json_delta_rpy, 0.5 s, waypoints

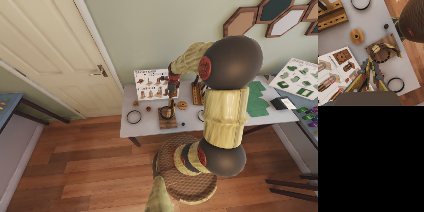R 494 -49 242, 1 0 -100, -81 58 -1, 6. Base. Camera 40 174 945, 48 -13 -87, -26 -97 0

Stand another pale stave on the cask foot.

{"arm": {"position": {"x": -2.8, "y": 1.7, "z": -12.5}, "rotation": {"roll": 0.1, "pitch": 0.2, "yaw": 0.0}, "grip": 0.00}}
